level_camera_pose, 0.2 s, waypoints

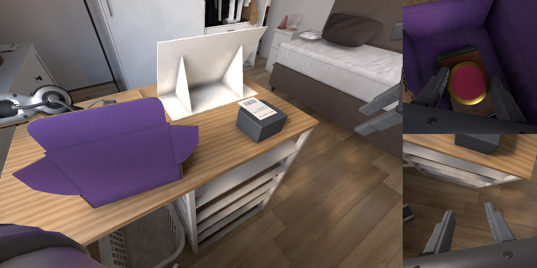R 318 206 256, -11 93 36, 54 -25 81, 44. L -184 366 281, 58 81 -8, -14 0 -99, 60. Base. Head 22 44. Camera 1237, 0 70 72, 100 0 0
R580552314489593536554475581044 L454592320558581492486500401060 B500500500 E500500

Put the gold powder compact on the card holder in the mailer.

L454588320558581491485500401075
